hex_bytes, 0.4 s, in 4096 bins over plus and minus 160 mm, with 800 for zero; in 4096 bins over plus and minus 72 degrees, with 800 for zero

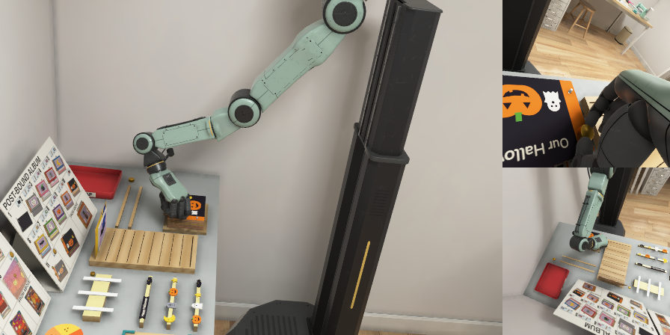R -127 1022 1573, 3 100 -1, 76 -3 -64, 8, tips 22 35 128, 24 73 130, 8 53 88, -14 49 79. Base. Camera 1071, 6 46 89, 99 -12 0

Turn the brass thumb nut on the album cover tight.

7F57DD7FF8037DEBC1FFF80481F8008077E08048018017C28007FF7D8800800800
